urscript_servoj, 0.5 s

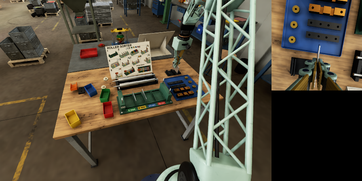R joints 26 47 82 0 49 -26, 851 -394 147, 3 -2 -100, 0 100 -2, 1. Torso joints 166. Base. Head -15 45. Camera 59 189 738, 68 -18 -71, -26 -97 0
servoj([0.4459, 0.8196, 1.4288, -0.0054, 0.8619, -0.4463])
rq_move(253)
set_torso([0.166])
set_base([0.000, 0.000, 0.0000])
set_head([-0.2605, 0.7854])

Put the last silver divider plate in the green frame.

servoj([0.3794, 0.6652, 1.6595, 0.0011, 0.8137, -0.3838])
rq_move(255)
set_base([0.000, 0.000, -0.0001])
set_head([-0.2621, 0.7852])
